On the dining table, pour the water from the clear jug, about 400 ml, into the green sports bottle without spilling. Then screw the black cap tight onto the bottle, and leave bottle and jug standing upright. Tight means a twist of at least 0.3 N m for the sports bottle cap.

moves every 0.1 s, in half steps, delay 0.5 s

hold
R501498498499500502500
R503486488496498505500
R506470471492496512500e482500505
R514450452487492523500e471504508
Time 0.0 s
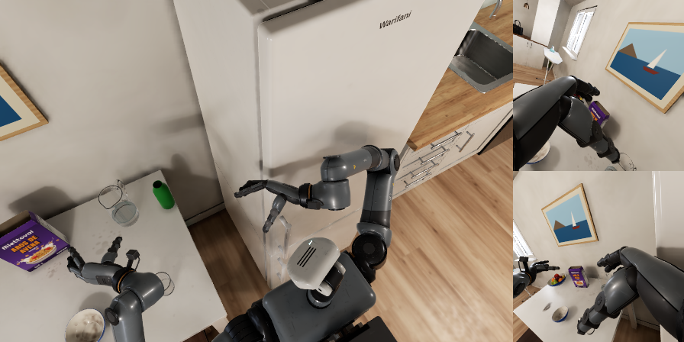C558 R489708351427554458441481578096t517487622i529606624m506607625r482607621e593734403 L382721332461540583592516536096t517513622i529394624m506393625r482393621e422770238

R522430436481488532500e462502508
R539412422474484541500e452502509
R494502507500500500500 L493504502
hold
R499500502 L499500502
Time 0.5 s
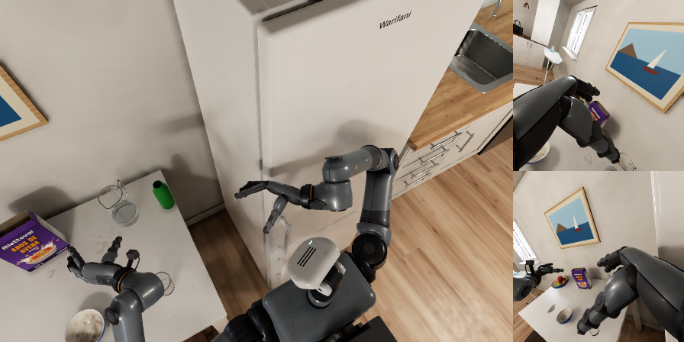C558 R490703347424547455441480578096t517487622i529606623m506607625r482607621e590734404 L382721332461540583592516536096t517513622i529394624m506393625r482393621e422770238

hold
hold
L498502506
Re526486491
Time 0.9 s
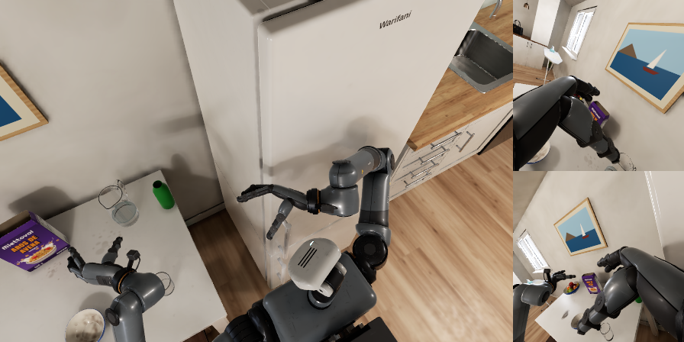C558 R491698343422540452441478577096t517487622i529606623m506607625r482607621e589734404 L382721331461540583592516536096t517513622i529394623m506393625r482393621e422770238

Re552472477
Re560468471
Re557468466 L503498497
R502498499e555470466
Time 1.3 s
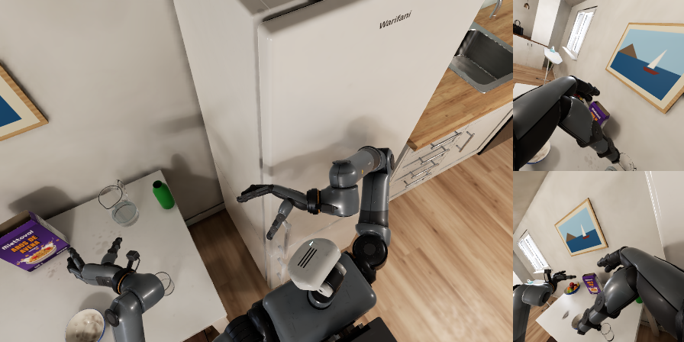C558 R492698343422540452440478577096t517487622i529606623m506607625r482607621e589734404 L382721331461540583592516536096t517513622i529394623m506393625r482393621e422770238

R499500502498500499500e544476469 L500500500
Re523488484
R499500502
L500500500
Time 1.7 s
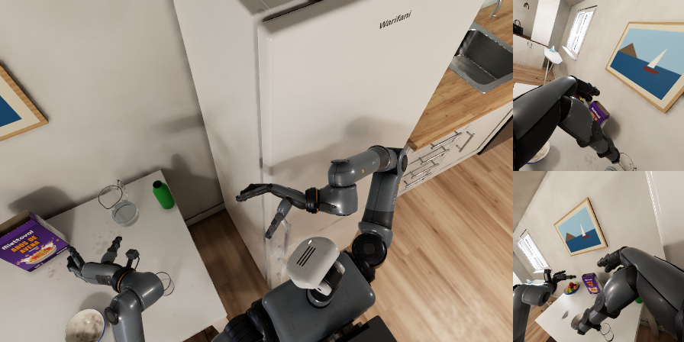C558 R491699343422541452440478577096t517487622i529606623m506607625r482607621e601728399 L382721332461540583592516536096t517513622i529394623m506393625r482393621e422770237

hold
hold
hold
L501500504503502497500
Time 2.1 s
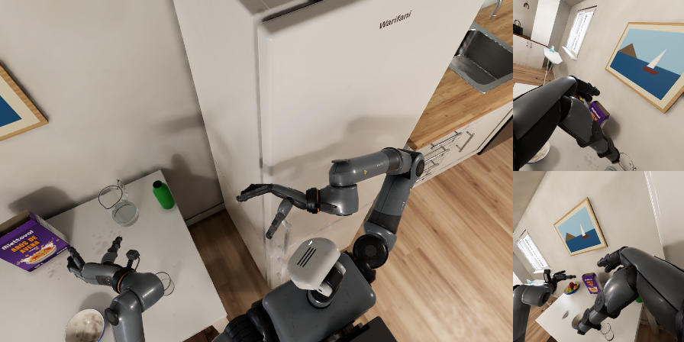C558 R491699343422540451440479577096t517487622i529606623m506607625r482607621e607725394 L382721332461540583592516536096t517513622i529394623m506393625r482393621e422770238

L506502510510506493500
L510502517520512487500
L512500522529518479500e501518502
L517496528537522471500e501518504
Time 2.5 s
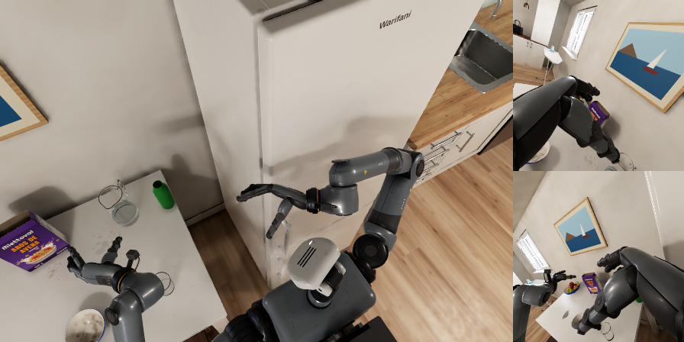C558 R491699343422540451440479577096t517487622i529606623m506607625r482607621e607725394 L382721332461540583592516536096t517513622i529394623m506393625r482393621e422770238

L522490531546526463500e500524506
L528484533554530455500e502528509
L529474529563534445500e503534511
L529462521573536433500e504538516
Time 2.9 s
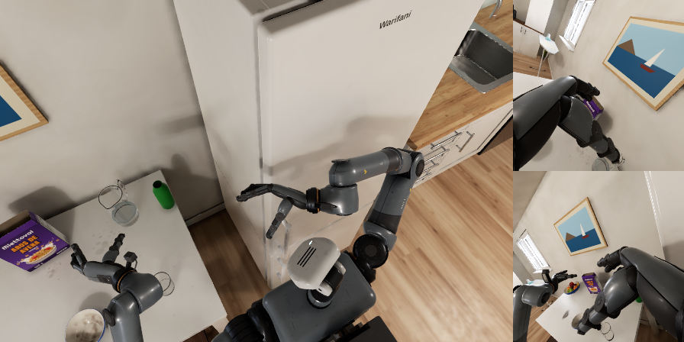C558 R491699343422540451440479577096t517487622i529606623m506607625r482607621e607725394 L384721336472532591596502529096t517513622i529394623m506393625r482393621e422772238

L523452508578540422500e505542520
L512442495583542413500e504546524
L495434480586546402500e502546530
L474434466587550391500e503548534
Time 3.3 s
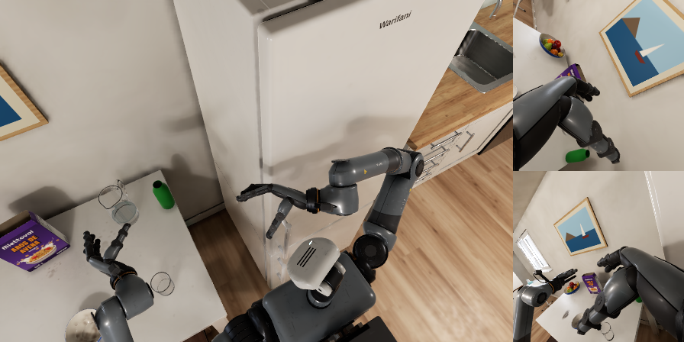C558 R491699343423540451440479577096t517487622i529606623m506607625r482607621e606725394 L391716343499498600593462501096t517513622i529394623m506393625r482393621e422778240

L451442453589554384500e506548537
L424458443591560376500e507550541
L398482440590564372500e508550546
L376512446589568369500e509546550
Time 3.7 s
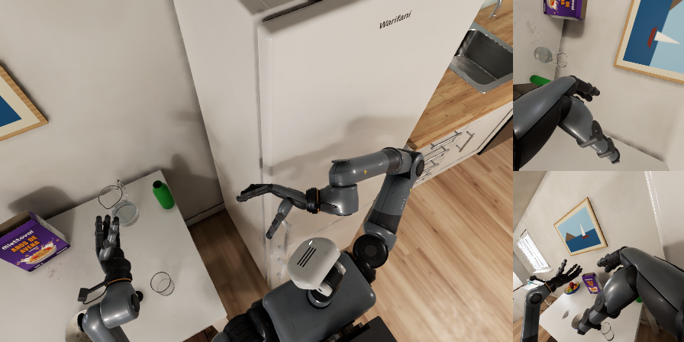C558 R491699343422540451440479577096t517487622i529606623m506607625r482607621e607725394 L394702342505438579545431443096t517513622i529394623m506393625r482393621e423787245

L361542461589572367500e510544553
L356574480587572369500
L362604503584572370500
L373628529583570374500
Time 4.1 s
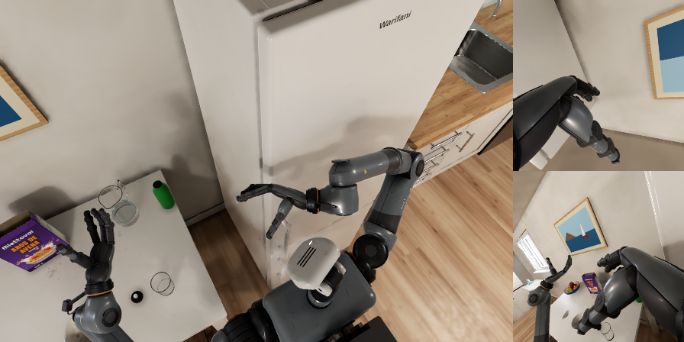C558 R491699343422540451440479577096t517487622i529606623m506607625r482607621e606725394 L377691330456418535462482409096t517513622i529394623m506393625r482393621e424797254

L393644555580566377500
L416652576575562382500
L443652592569558387500
L467646603563552393500
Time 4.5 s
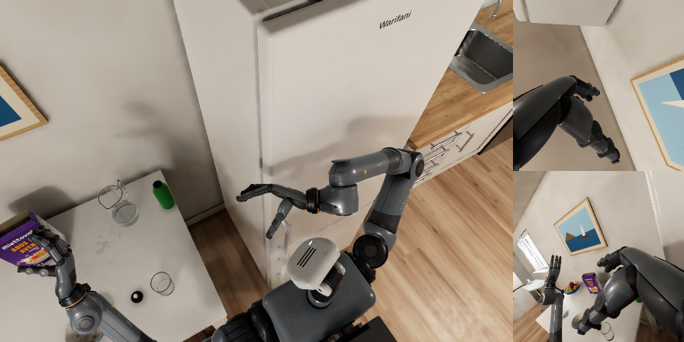C558 R491699343422540451440479577096t517487622i529606623m506607625r482607621e606725394 L345707325412469536455579458096t517513622i529394623m506393625r482393621e426805265

L488636609555546401500
L507622608546540409500
L521606602537534419500e513508537
L530588592528530429500e509504526
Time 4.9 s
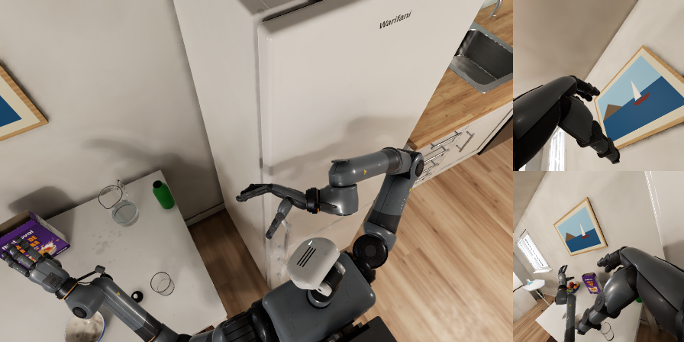C558 R491699343422540451440479577096t517487622i529606623m506607625r482607621e606725394 L327740342434513574535593515096t517513622i529394623m506393625r482393621e429811276

L531570575523524442500e508504523
L529552558517518455500e507504521
L524536542511514468500e504502514
L514518525505508481500e502500507
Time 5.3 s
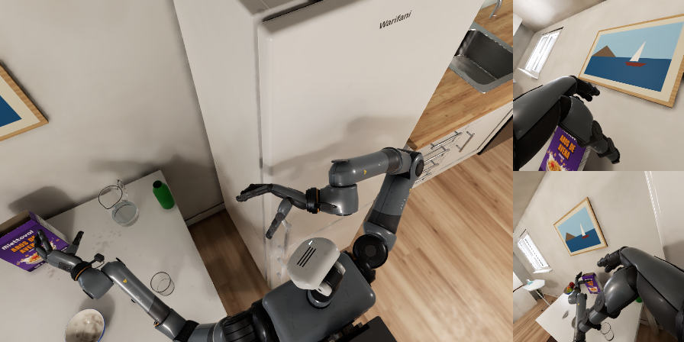C558 R491699343422540451440479577096t517487622i529606623m506607625r482607621e607725394 L329766366473516595590540519096t517513622i529394623m506393625r482393621e432814286

L506508510
hold
L501500498500500500500
hold
